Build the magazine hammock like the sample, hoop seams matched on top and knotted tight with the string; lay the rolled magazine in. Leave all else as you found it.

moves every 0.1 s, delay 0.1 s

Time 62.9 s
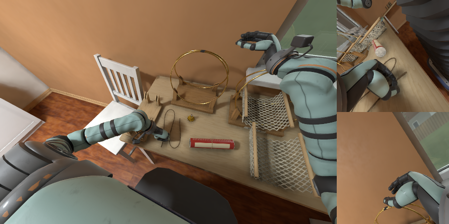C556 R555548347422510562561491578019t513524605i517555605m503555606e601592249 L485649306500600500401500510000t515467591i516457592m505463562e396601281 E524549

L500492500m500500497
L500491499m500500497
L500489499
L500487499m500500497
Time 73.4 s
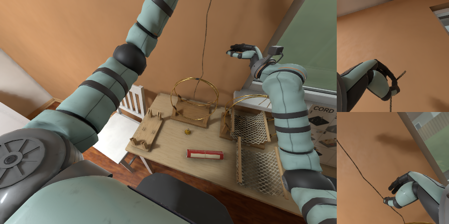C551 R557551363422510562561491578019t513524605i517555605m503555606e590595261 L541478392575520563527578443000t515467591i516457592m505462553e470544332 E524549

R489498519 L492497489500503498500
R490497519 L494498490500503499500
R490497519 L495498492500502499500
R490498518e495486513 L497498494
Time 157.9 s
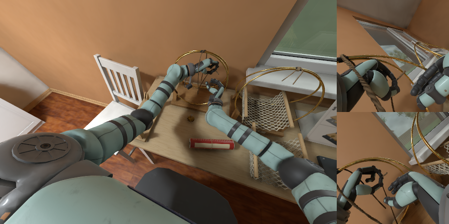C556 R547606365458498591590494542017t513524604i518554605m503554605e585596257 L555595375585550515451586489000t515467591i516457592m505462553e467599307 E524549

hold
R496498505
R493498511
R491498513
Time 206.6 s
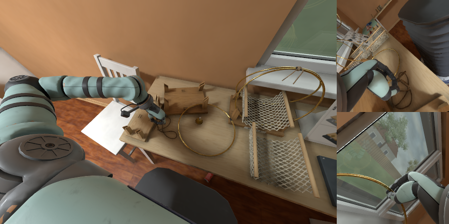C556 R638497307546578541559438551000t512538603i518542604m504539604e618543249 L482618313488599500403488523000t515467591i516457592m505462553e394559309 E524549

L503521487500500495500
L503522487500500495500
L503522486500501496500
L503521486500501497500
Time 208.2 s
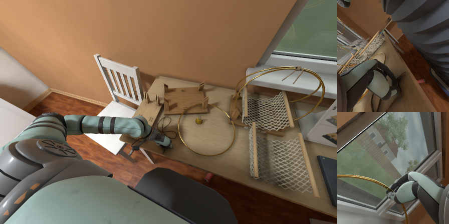C556 R638497307546578541559438551000t512538603i518542604m504539604e618543249 L490648296512599497403512521000t515467591i516457592m505462553e393586296 E524549

Lt500510500i498488500
L500499499m500500502
Li499497500m500500502
Lm500501503
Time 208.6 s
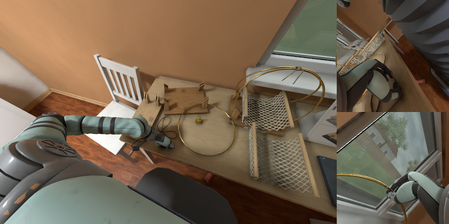C556 R638497307546578541559438551000t512538603i518542604m504539604e618543249 L490649296512599497403512521008t515475590i515446592m505463560e394586296 E524549

L499497499
L499490499m500500501
L500482500t499500500
L500478500e497492502
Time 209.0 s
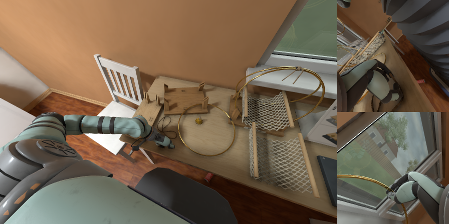C556 R638497307546578541559438551000t512538603i518542604m504539604e618543249 L490647296512599497403512521010t515477590i515445592m505464563e393585296 E524549

L500477499t500499500e497491502
L500478498
L500481499
L499488500
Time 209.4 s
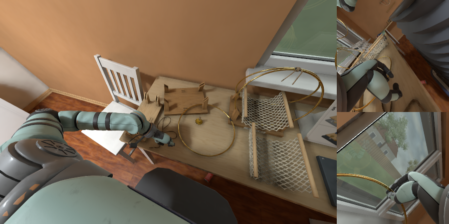C556 R638498308546578541559438551000t512538603i518542604m504539604e618544249 L490638296512599497403512521009t514476590i515445592m505463562e392581298 E524549

hold
L500498499
hold
hold
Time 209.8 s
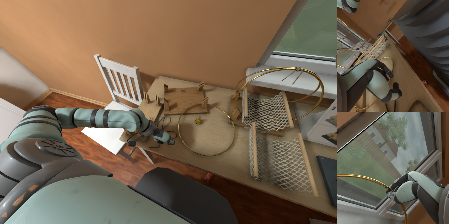C556 R638498308546578541559438551000t512538603i518542604m504539604e618544249 L490635296512599497403512521009t515476590i515445592m505463562e392580299 E524549

Lt500503504i499496505m500500504
Lt500512511i498486512m499496519
Lt500522514i500474513m497477537
Lt500528510i502471507m498456538
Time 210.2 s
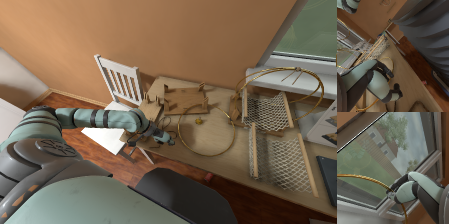C556 R638498308546578541559438551000t512538603i518542604m504539604e618544249 L490635296512599497403512521014t515479594i513441597m506464567e392580299 E524549

Lt499524503i504482502m498455525
Lt498515500i504492500m501469510
Rm500497498 Lt498508499i503496500m501482501
Rt502511495
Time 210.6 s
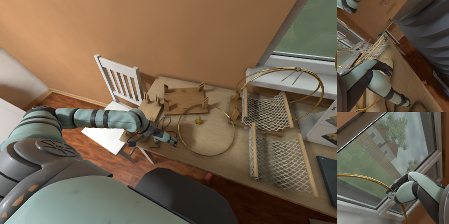C556 R638498308546578541559438551000t512538603i518542604m504539604e618544249 L490635296512599497403512521078t514507604i516413605m503419606e392580299 E524549

Ri499493497
L499495499t500492501i500503501m500503499
L499484499t500486501i500509500m500510499
L500472501501500500500t500484501i500511500m500511499
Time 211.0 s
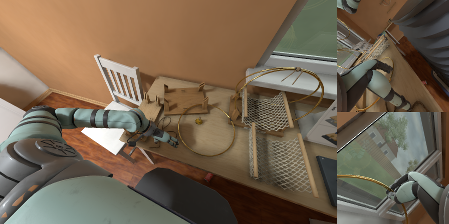C556 R638498308546578541559438551000t512538603i519542604m503539604e618544249 L490635296512599497403512521081t513510603i518413605m504411606e391579299 E524549

Rt502511495 L503463504503500500500t500487500i500510499m500512500
Ri498492496 L506461511505500499500t500487500i500509499m500513500
L512470523510501498500t500487500i500512500m500512500
L517481533514501498500t500492500i500513500m500512500
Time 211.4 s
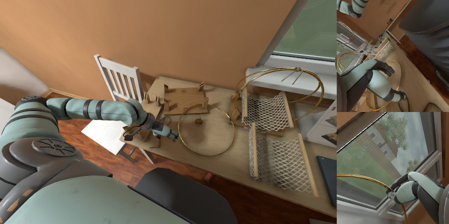C556 R638498308546578541559438551000t512538603i519542604m503540604e618544249 L491621299512599501403512521054t513492604i518426605m504426605e392571303 E524549

L519489537516501498500t500495500i500506500m500505500
L520492538517501498500t500498500i500505500m500504500
L520492537518501497500t500499500i500501500m499500500
L520492537518501497500t500495499i500504500m500502500
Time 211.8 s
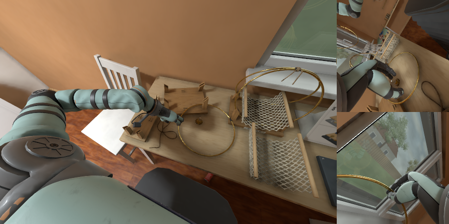C556 R638498308546578541559438551000t511538603i518542604m503540604e618544249 L500615315515596523404509526035t513484604i517437605m504436605e398572309 E524549

L519493538517501498500t500499500i500501500m500503500
L519494538517501498500t500496500i500503500m500502500
L519494538518501497500t500502500i500499500m500500501e519515507
L519494538518501497500t500501500i500500501m500501500e519515506
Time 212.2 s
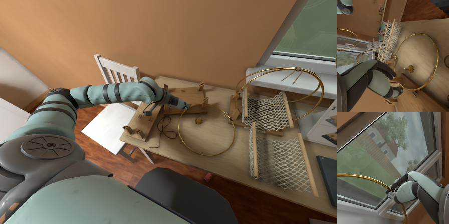C556 R638498308546578541559438551000t511538603i518542604m503540604e618544249 L508612331519588544404506529030t513481604i517439605m503438605e406575314 E524549

L518494536517501498500i500499500m500501500e520511506
L517494532515501498500e518508505
L513495525512501498500e515507504
L508497516509501499500
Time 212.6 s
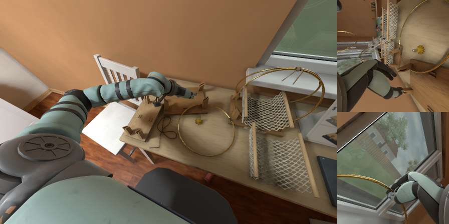C556 R638498307546578541559438551000t511538603i518542604m503540604e618544249 L517609350523572565405501532030t513482604i517439605m503439605e414580316 E524549

L503498507
hold
hold
hold
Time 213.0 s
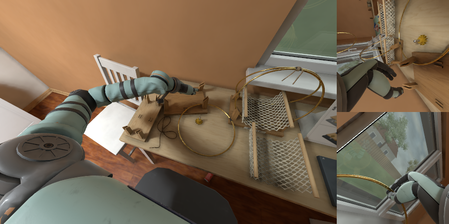C556 R638497307546578541559438551000t511538603i518542604m503540604e618544249 L520608354524567570406500533030t513482604i517439605m503439605e416581317 E524549

B499499500
B497494500
L500498499 B493484500
B488474500
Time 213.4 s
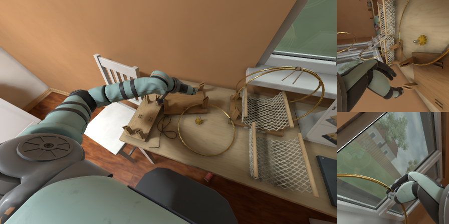C556 R638497307546578541559438551000t511538603i518542604m503540604e618543248 L520608354524567570405500533030t513482604i517439605m503439605e417581316 E524549

B483465499
B480458499
B477451499
B474446499
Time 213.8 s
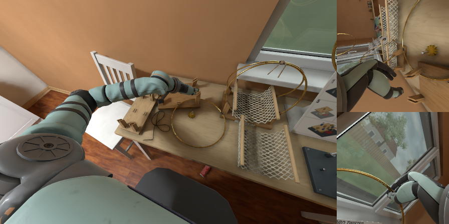C556 R638497307546578541559438551000t511538603i518542604m503540604e618544248 L520608354524567570406500533030t513482604i517439605m503439605e417581316 E524549

B472443499
B472441499
B472441499
B472442499
